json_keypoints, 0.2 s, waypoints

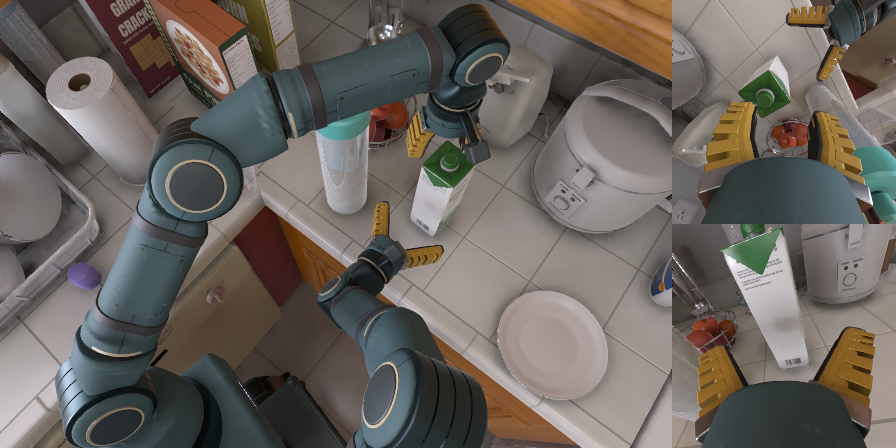R 600 116 1070, 98 16 -14, 15 -98 -11, 87. L 660 142 1250, -1 0 -100, -82 57 0, 54. Camera 310 -79 1845, 22 34 -91, 77 -63 -5
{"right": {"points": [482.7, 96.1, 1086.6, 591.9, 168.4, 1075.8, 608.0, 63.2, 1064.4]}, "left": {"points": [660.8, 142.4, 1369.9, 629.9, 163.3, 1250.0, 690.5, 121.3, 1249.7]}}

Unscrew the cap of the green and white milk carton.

{"right": {"points": [484.0, 103.7, 1072.1, 595.1, 173.7, 1066.6, 610.0, 67.8, 1061.5]}, "left": {"points": [681.9, 138.7, 1356.9, 655.9, 163.7, 1236.8, 708.7, 114.1, 1236.9]}}
